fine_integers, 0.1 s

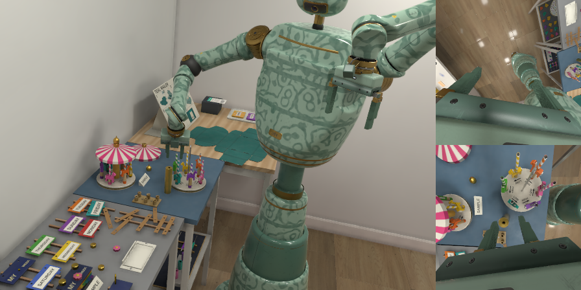R 327 -343 176, -18 -21 -96, -78 63 1, 43. L 300 350 593, 0 0 -100, 0 -100 0, 110. Base. Camera 1250 880 948, -62 -66 -42, -76 65 11
32659,-34301,17610,12374,-25979,1698,4322,29989,35022,59263,-31403,-12,-8,11000,0,0,0

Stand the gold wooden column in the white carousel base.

35100,-34035,15623,11080,-26739,1400,4322,29975,35022,59259,-31408,-12,-2,11000,12,8,0
